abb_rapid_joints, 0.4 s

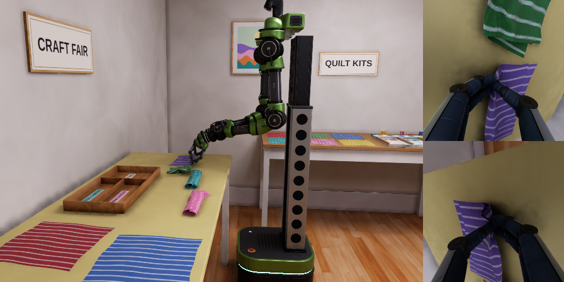R joints -29 -8 89 -58 -32 -113, 519 -67 831, 43 0 -90, -90 1 -43, 0, tips 0 -6 146, 12 7 147, -12 8 147. L joints -17 -12 93 -47 -23 -128, 517 140 831, 43 0 -90, 90 2 43, 0, tips 0 5 146, 12 -6 147, -12 -7 147. Torso joints 728. Base. Camera 251 2167 1326, 8 -98 -18, -100 -8 1
T_ROB_R: MoveAbsJ [-28.9,-7.9,88.8,-57.8,-31.6,-113.2], vmax, fine, tool0;
T_ROB_R: g_MoveTo 0.0;
T_ROB_R: Set_thumb [0.0,-6.2,145.8];
T_ROB_R: Set_index [11.5,7.2,147.3];
T_ROB_R: Set_middle [-11.5,7.8,147.1];
T_ROB_L: MoveAbsJ [-16.9,-12.2,92.8,-46.7,-22.8,-127.6], vmax, fine, tool0;
T_ROB_L: g_MoveTo 0.0;
T_ROB_L: Set_thumb [0.0,4.7,145.8];
T_ROB_L: Set_index [11.5,-6.1,147.0];
T_ROB_L: Set_middle [-11.5,-6.9,147.2];
Set_torso [728.1];
Set_base [0.0,0.0,0.0];

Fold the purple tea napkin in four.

T_ROB_R: MoveAbsJ [-29.6,-8.6,88.9,-59.9,-31.7,-110.9], vmax, fine, tool0;
T_ROB_R: Set_thumb [0.0,3.3,140.3];
T_ROB_R: Set_index [11.5,-0.8,143.3];
T_ROB_R: Set_middle [-11.5,-0.1,143.1];
T_ROB_L: MoveAbsJ [-17.1,-12.9,93.0,-48.3,-22.4,-125.8], vmax, fine, tool0;
T_ROB_L: Set_thumb [0.0,-4.0,140.9];
T_ROB_L: Set_index [11.5,-0.2,143.5];
T_ROB_L: Set_middle [-11.5,0.0,143.6];
Set_base [0.0,-0.1,0.0];
